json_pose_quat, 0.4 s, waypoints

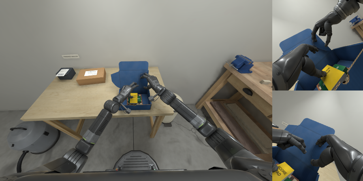R 567 -68 1017, 61 47 -64, 63 21 75, 59, tips 15 9 124, 24 83 125, 6 82 125, -10 40 66, -21 39 60. L 532 6 957, 61 -42 -68, -56 39 -74, 85, tips 18 1 125, 24 -99 126, 7 -100 126, -10 -40 66, -21 -39 59. Base. Head -1 48. Camera 68 -3 1480, 67 -1 -74, -2 -100 0
{"right": {"position": [0.567, -0.068, 1.017], "rotation": [0.144, 0.485, 0.764, 0.399], "gripper": 0.059, "thumb": [0.015, 0.009, 0.124], "index": [0.024, 0.083, 0.125], "middle": [0.006, 0.082, 0.125], "ring": [-0.010, 0.040, 0.066], "little": [-0.021, 0.039, 0.060]}, "left": {"position": [0.532, 0.006, 0.957], "rotation": [0.188, -0.426, 0.811, -0.355], "gripper": 0.085, "thumb": [0.018, 0.001, 0.125], "index": [0.024, -0.099, 0.126], "middle": [0.007, -0.100, 0.126], "ring": [-0.010, -0.040, 0.066], "little": [-0.021, -0.039, 0.059]}, "base": [0.000, 0.000, 0.000], "head": [-0.018, 0.837]}

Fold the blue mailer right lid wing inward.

{"right": {"position": [0.571, -0.068, 1.015], "rotation": [0.144, 0.487, 0.763, 0.400], "gripper": 0.061, "index": [0.024, 0.084, 0.125], "middle": [0.006, 0.086, 0.126], "little": [-0.022, 0.039, 0.060]}, "left": {"position": [0.530, 0.006, 0.947], "rotation": [0.186, -0.426, 0.811, -0.355], "gripper": 0.096, "thumb": [0.017, 0.018, 0.120], "little": [-0.022, -0.039, 0.058]}, "base": [0.000, 0.001, 0.000]}
